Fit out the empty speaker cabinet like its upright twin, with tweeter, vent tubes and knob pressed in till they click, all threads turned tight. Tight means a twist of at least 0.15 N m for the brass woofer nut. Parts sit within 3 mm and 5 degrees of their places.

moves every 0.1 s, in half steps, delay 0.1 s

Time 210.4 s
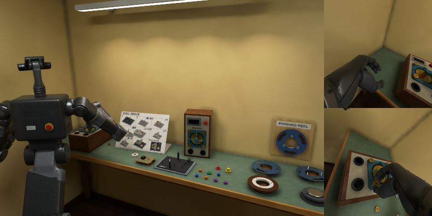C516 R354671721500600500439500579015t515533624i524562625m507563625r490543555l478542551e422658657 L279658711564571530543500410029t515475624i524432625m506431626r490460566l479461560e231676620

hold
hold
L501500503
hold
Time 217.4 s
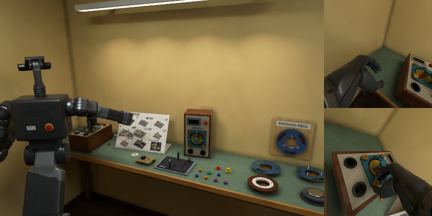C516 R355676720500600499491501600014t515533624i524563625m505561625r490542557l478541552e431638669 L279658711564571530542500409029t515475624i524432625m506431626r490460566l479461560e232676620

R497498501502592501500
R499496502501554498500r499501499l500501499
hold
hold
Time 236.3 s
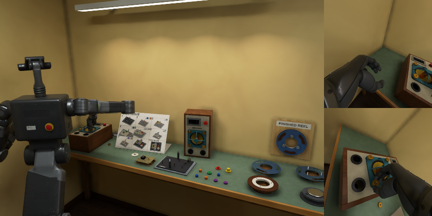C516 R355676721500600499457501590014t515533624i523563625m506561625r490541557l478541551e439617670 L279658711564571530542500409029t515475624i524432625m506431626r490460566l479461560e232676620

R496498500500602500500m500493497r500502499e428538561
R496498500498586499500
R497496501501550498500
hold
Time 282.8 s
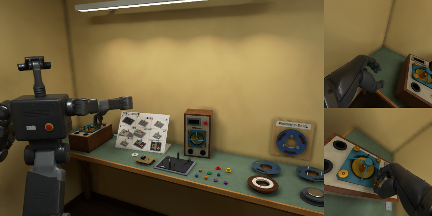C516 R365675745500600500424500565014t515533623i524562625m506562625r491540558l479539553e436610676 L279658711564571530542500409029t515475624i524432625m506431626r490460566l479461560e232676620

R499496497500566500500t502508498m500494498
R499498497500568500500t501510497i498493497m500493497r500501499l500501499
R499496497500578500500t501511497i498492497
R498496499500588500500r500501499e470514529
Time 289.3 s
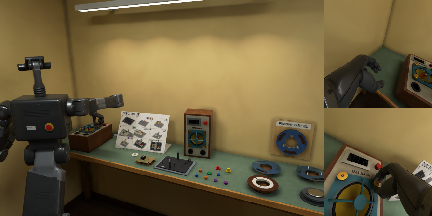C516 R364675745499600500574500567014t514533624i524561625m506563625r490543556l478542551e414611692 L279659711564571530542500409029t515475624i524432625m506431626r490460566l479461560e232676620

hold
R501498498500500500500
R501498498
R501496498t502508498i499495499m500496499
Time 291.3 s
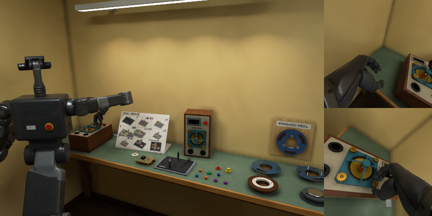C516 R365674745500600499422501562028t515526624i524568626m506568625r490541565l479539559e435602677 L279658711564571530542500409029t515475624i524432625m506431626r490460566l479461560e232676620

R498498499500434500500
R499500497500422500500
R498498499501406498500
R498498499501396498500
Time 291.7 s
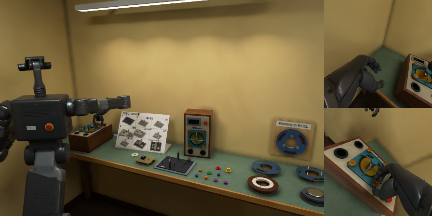C516 R365674745500600500400500504028t515526624i524568626m506568625r490540566l479539560e428611683 L280658711564571530542500409029t515475624i524432625m506431626r490460566l479461560e232676620

R497498501500392500500e411506561
R497498501500388500500
R497498501501390498500i500498499
R496498499501418498500t500504500i500493499m500496500
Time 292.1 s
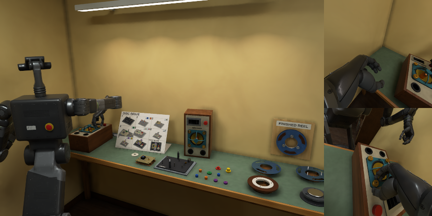C516 R365674745499600500420499440028t515526624i524568626m506568625r490540566l479539560e414613693 L279658711564571530542500409029t515475624i524432625m506431626r490460566l479461560e232676620

R499500497501460498500
R503502497t500504500i500496500m500496500
R505504498t500504500i500501500m500496500
R503504499501502498500m500496500
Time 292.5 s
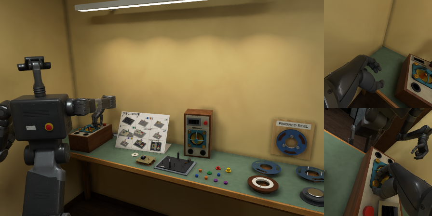C516 R365675745499600500440499420018t515530624i524563625m506564625r490540566l479539560e402613697 L279658711564571530542500409029t515475624i524432625m506431626r490460566l479461560e232676620

R500502500501504498500t500503500m500501500
R500500500501532498500t500501500i499499500m500499500
R501498498500576500500t500506498i499496499m500496498r500500499l500500499e582496464
R503498497500604500500t501511496i499493498m500493497r500500497l501500497
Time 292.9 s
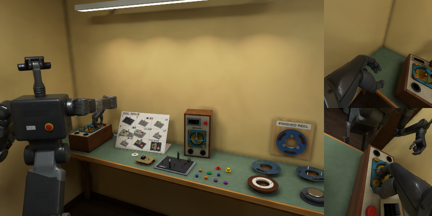C516 R364676745501600500421500438017t515532624i524564625m506563625r490540566l479539560e410613694 L279659711564571530542500409029t515475624i524432625m506431626r490460566l479461560e232676620

R504496495501614503500t501513496i499492498m500493497
R501496496501610503500t502512496r500500497l501501497e597484434
R501494498501604503500i498492498r500500497l501501497
R501494498502594501500e558462453
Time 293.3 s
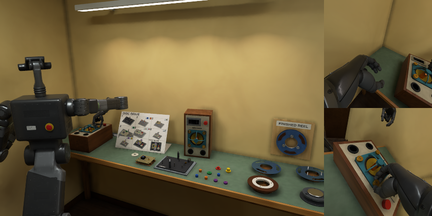C516 R365676745501600499400501503014t514534623i524563625m506563625r490540562l479539556e426612685 L279658711564571530542500409029t515475624i524432625m506431626r490460566l479461560e232676620

R501494498502580501500r500500497l500500498
R499494497502568501500r500500497l500500498
R498494499502564501500
R499496497501562503500t502506498i499494498m500496498r500501497l500501498
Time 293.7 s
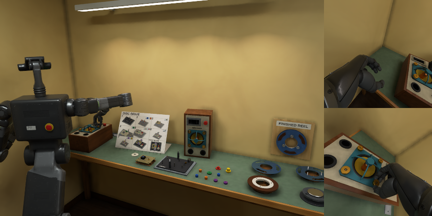C516 R365676745501600500418501557014t515534623i524563625m506563625r490540559l479540553e434605678 L279658711564571530542500409029t515475624i524432625m506431626r490460566l479461560e232676620

R499494497499560502500e507496492
R499496497500562500500t502507498m500496499
R499496497500564500500t502509497i499493498m500494498r499501499l500501499
R499496497500572500500t502511497i498492498
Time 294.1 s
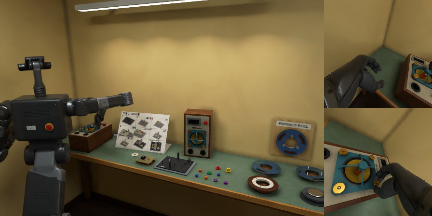C516 R365676745500600500450501587015t515533623i524563625m506563625r490541557l479541552e436603676 L279658711564571530542500409029t515475624i524432625m506431626r490460566l479461560e232676620

R498496499500586500500t501507498i499494498m500496498r499501499
R498496499500598500500t501508498i498493498m500495498r500501499e457516540
R497496501502608501500t501510497
R497496501500612500500t502512497i498492498m500494498e425516557
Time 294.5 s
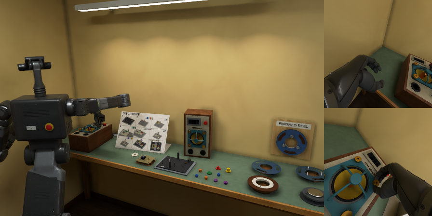C516 R364676745500600500521500598015t515533624i524563625m506562625r490542556l478542551e427608684 L279658711564571530542500409029t515475624i524432625m506431626r490460566l479461560e232676620

R497496501500616500500t502511497i499493498m500496498r500501500
R498494499501596498500t502513496m500495498
R499496497501550498500
R501496498500516500500
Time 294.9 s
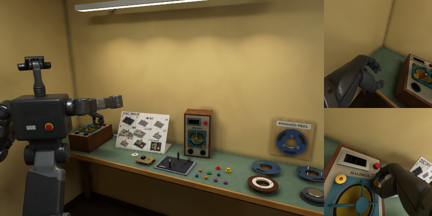C516 R364676745500600500574500567014t514533624i524562625m506562625r490543556l478542551e416612692 L279659711564571530542500409029t515475624i524432625m506431626r490460566l479461560e232676620

Rt503508498i499496499m500497499
hold
R500494500t501505499i499497499m500498499
R500492500t499501500i500499500m500499500e499492502
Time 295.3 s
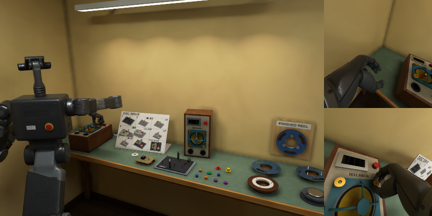C516 R364676745500600500576500565015t515532624i524563625m506562625r490543556l478542551e414612692 L279658711564571530542500409029t515475624i524432625m506431626r490460566l479461560e232676620

R500490500500492500500t499500500i500501500m500501500e504488500
R501490498500478500500t500499500i500502500m500502500e515488493
R501494498500454500500t500499500i500503500m500502500e535486481
R501498496500422500500t500498500i500503500m500503500
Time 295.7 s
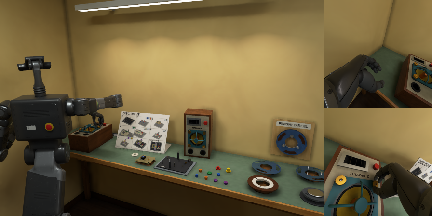C516 R364674745500600500568500573018t514531624i524564625m506564625r490543556l478542551e415610692 L279658711564571530542500409029t515475624i524432625m506431626r490460566l479461560e232676620

R501498496500400500500t500497500i500503500m500503500
R504498495500390500500e575482443
R503498497500394500500t500497500i500502500m500502500r500499502l500499501
R501498498500402500500r500500504l501498505e545478459
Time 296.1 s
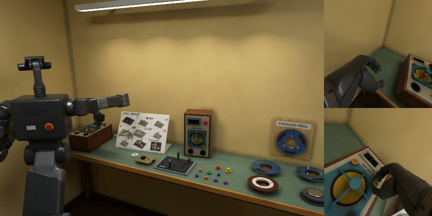C516 R364674744500600499494501600025t514528624i524567625m506567625r490543556l478541551e432606680 L279658711564571530542500409029t515475624i524432625m506431626r490460566l479461560e232676620

R500498500500412500500t501498500r500499504l500499504e526472476
R500498500502422501500r500497504l500499503
R502498501501434503500r500497504l500500502
R502498501499440502500r500499504
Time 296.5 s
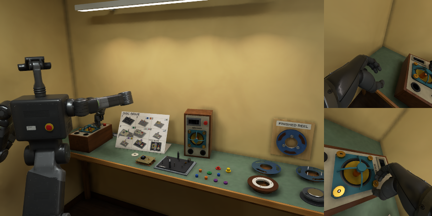C516 R365674744500600500441501580027t515526624i524568625m506568625r490540562l478540556e436602677 L279658711564571530542500409029t515475624i524432625m506431626r490460566l479461560e232676620

R501498503500440500500r500501504l501500502
R499498502501436498500r500500502
R500500500501436498500r500500502l500500502e488540510
R499498497500434500500
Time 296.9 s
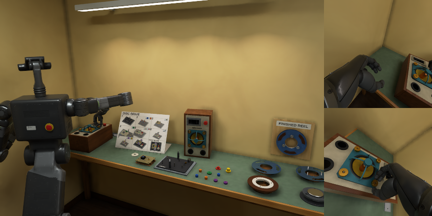C516 R365674745501600500414501552027t515526624i524568625m506568625r490540565l479540557e435603677 L279658711564571530542500409029t515475624i524432625m506431626r490460566l479461560e232676620

R499500497500420500500
R498498499500404500500l501500501
R497498501500394500500e424518559
R497498501500392500500
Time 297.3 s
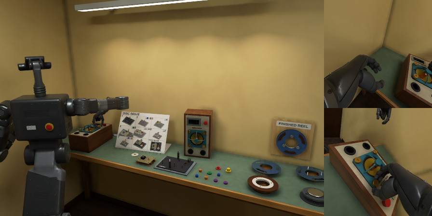C516 R365674745500600500400500493027t515526624i524568625m506568625r490540566l479540559e428611683 L280658711564571530542500409029t515475624i524432625m506431626r490460566l479461560e232676620

R497498501501390498500l500499501
R496498499501390498500t500501500i500499500m500499500e387496556
R498498499501422498500t500505500i500495500m500495500
R501500498501464498500
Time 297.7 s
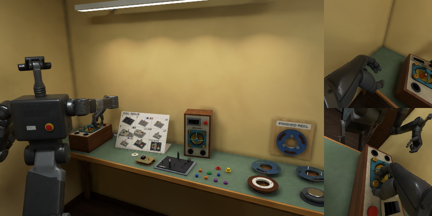C516 R364674745499600500433499425026t515526624i524568625m506567625r490540566l479539560e407613696 L279658711564571530542500409029t515475624i524432625m506431626r490460566l479461560e232676620

R503502497t500505500i500495500m500495500
R503504497t500504500i500495500m500495500
R503502499501502498500t500501500m500501500
R502502501501506498500t500504499i499498499m500498499r500500499l500500499
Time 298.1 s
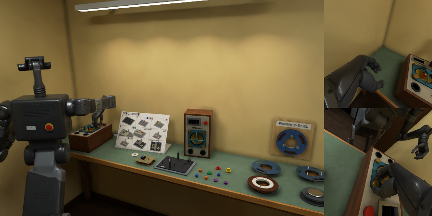C516 R364675745499600500440499420017t515531625i524562626m506563626r490540566l479539560e402613698 L279658711564571530542500409029t515475624i524432625m506431626r490460566l479461560e232676620

R502500501501536498500t501510497i499496498m500495497r500500497l501500497
R503500499500578500500t501515495i498493497m500491496
R503498497502606501500r500500497l501501497e610496445
R503498497501616503500i498492498m499491497r500500497l501500497
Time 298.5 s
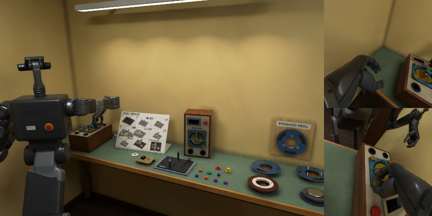C516 R365676745501600500415500448014t515533624i524562625m506563625r490540564l479539557e410614694 L279658711564571530542500409029t515475624i524432625m506431626r490460566l479461560e232676620

R503496497501610503500r500500497
R501496498501604503500t503512496r500500497l500500498e574476444
R500498500502592501500i498491497r500500497l500500498e555458456
R500496500502578501500
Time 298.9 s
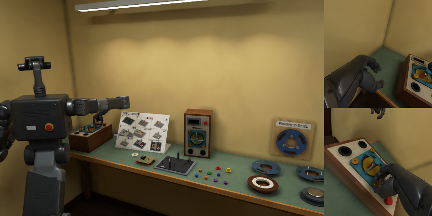C516 R365676745501600500402501522014t515534624i524562626m505562625r490540560l479539554e429611682 L279658711564571530542500409029t515475624i524432625m506431626r490460566l479461560e232676620

R501496498501568503500t501513496r500501497l500501498
R501496498501564503500
R499498497500562500500t501511497i499492498m501494498
R499498497500562500500t501513496i498491497m501493497r499501499l500501499e504498495
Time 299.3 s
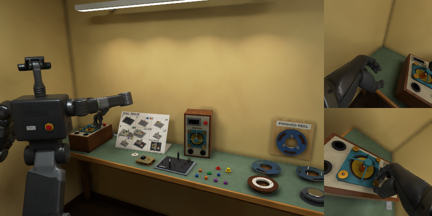C516 R365676745500600500425500566014t515533624i524562625m505562625r491541557l479540552e435604677 L279658711564571530542500409029t515475624i524432625m506431626r490460566l479461560e232676620

R499496497500562500500t501511497i498492498
R499498497500564500500t502511497i498493498m500493497r499501499l500501499
R499498497500574500500t503512496r500502499l500501499
R499498497500588500500t502508498i499494498m500494498
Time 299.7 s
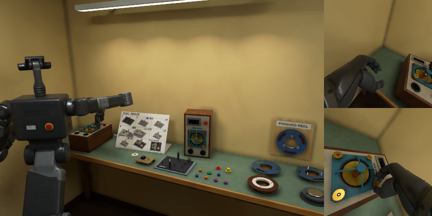C516 R364676745500600500462500593014t514533624i524562626m506562625r490542556l478541551e435604677 L279658711564571530542500409029t515475624i524432625m506431626r490460566l479461560e232676620

R498498499500598500500t502510497i499493498m500493497e460514538
R498498499500606500500t502511496i498492497
R498498499500614500500t502513496m499492497e424512559
R498498499500616500500t502511497i498493498m499494498
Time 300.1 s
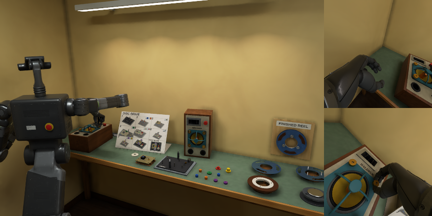C516 R364676745500600500533500594014t515533624i524561625m506562625r490543556l478542551e427608684 L279658711564571530542500409029t515475624i524432625m506431626r490460566l479461560e232676620

R498496499500592500500t502513496m500493497
R501496498500548500500t502514496i499493498
hold
R501496498t503511497i499494498
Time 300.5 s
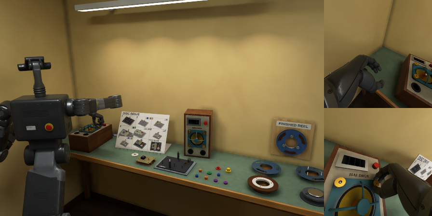C516 R364676745500600500576500565014t514533624i524561625m506562625r490543556l478542551e414611692 L279658711564571530542500409029t515475624i524432625m506431626r490460566l479461560e232676620

Rt502509497i498495498m500495498
hold
hold
R501494498
hold
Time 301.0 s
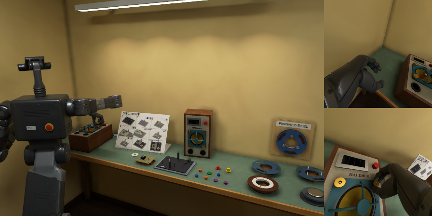C516 R364676745500600500576500565015t515532624i524561625m506562625r490543556l478542551e414611693 L279658711564571530542500409029t515475624i524432625m506431626r490460566l479461560e232676620

hold
R501492498t502507498i499496499m500496498
R501490498500498500500t501503500i500499500m500499500
R501490498500484500500t500499500i500501500m500501500
R499490497500466500500i500501500m500502500
R501496496500434500500t500498500i500502500m500502500e549480471
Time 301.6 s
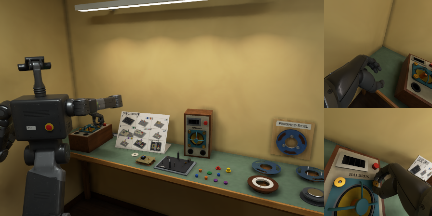C516 R364674745500600500570500571016t515531624i524562625m506562625r490543556l478542551e417610691 L279658711564571530542500409029t515475624i524432625m506431626r490460566l479461560e232676620

R501498496500406500500t500497500i500503500m500503500
R503498497500392500500t500496500i500505500m500505500r500499501l500500501
R501500496500392500500t500496500r500499502l500499501e568484444
R501498496502398501500i500503500r500498506l501498505
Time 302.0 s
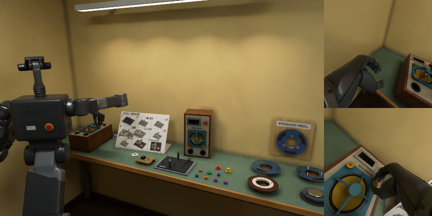C516 R364674745500600499521501598022t515528624i524565625m506566625r490543556l478542551e427607684 L279658711564571530542500409029t515475624i524432625m506431626r490460566l479461560e232676620

R501498498502410501500r500499504l501497505e533476468
R500500500500418500500l501499506
R499498502500428500500r500498503
R502498501500438500500r500498504l500500503
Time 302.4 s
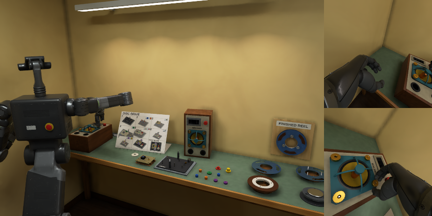C516 R365674744501600499455501589027t515526624i524568625m506568625r490541561l479539556e435603677 L279658711564571530542500409029t515475624i524432625m506431626r490460566l479461560e232676620

R502498501502440501500
R502498501502438501500r500500502
R500498500500436500500r500501501e490534509
R498498499500436500500r500501501
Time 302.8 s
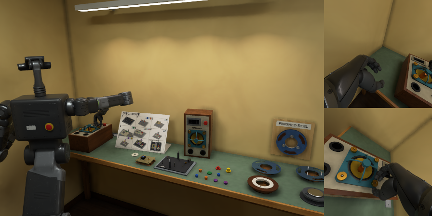C516 R365674745500600500420500560028t515526624i524568625m506568625r490539565l478539559e435603677 L279658711564571530542500409029t515475624i524432625m506431626r490460566l479461560e232676620

R498500499500426500500r500501501
R498498499500412500500
R498498499500398500500
R497498501501392498500e416510560
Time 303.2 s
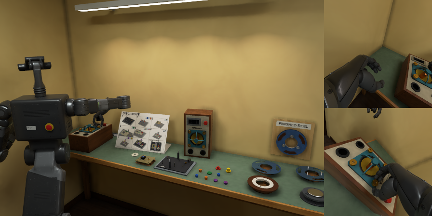C516 R365674745500600500400500501028t515526624i524568625m506568625r490540566l478539559e426612685 L280658711564571530542500409029t515475624i524432625m506431626r490460566l479461560e232676620

R496498500501390498500
R496498500501390498500
R496498499501406498500t500504500i500496500m500495500
R501500498501448498500i500495500
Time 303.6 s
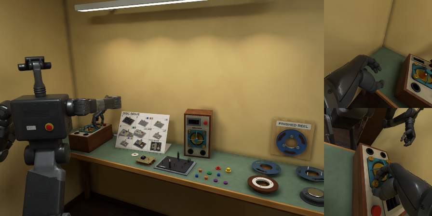C516 R365674745499600500423499436028t515526624i524568625m506568625r490540566l478539559e409613694 L279658711564571530542500409029t515475624i524432625m506431626r490460566l479461560e232676620

R503502497t500504500i500495500m500495500
R505504498t500503500i500495500m500495500
R503504499501500498500t500503500i500496500m500499500
R503502499501502498500i500499500
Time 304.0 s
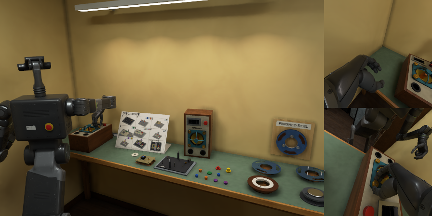C516 R364675745499600500439499421018t515530624i524563625m506563626r490540566l478539559e402613697 L279658711564571530542500409029t515475624i524432625m506431626r490460566l479461560e232676620

R502500501501520498500t500500499i500498499m500498499e520494492
R502500501501562498500t501506498i499496498m500494498r500500499
R503500499500598500500t501511497i498492498m499491497r500500497l501500497e602496450
R503498497501614503500t501514496i498491497m499490496
